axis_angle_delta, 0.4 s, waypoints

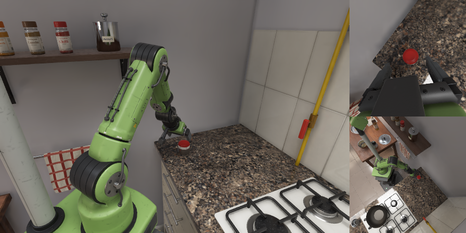R 508 -9 1033, 61 -1 -79, -2 -100 0, 94. Camera -227 -310 1518, 82 37 -43, 40 -91 0

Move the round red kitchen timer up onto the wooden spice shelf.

position: 4.5 -0.8 -8.3; rotation: 0.00 -1.00 -0.08 7.2
